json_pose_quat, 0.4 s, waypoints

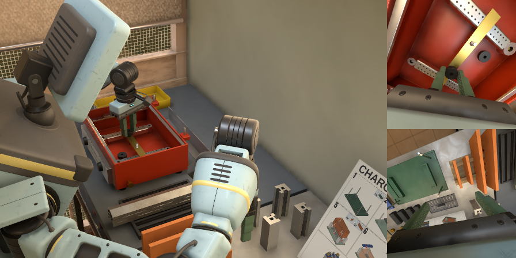R 477 -318 242, 0 0 -100, 0 100 0, 110. L 420 360 79, 0 0 -100, -89 -46 0, 29. Base. Camera 107 -1007 943, 32 79 -53, 93 -37 0
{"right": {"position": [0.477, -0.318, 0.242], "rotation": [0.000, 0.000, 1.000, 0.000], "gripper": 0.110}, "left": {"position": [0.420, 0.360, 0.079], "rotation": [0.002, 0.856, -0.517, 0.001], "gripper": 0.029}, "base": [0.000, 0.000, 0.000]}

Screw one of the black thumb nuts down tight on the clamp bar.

{"left": {"rotation": [0.002, 0.724, -0.690, 0.001], "gripper": 0.001}}
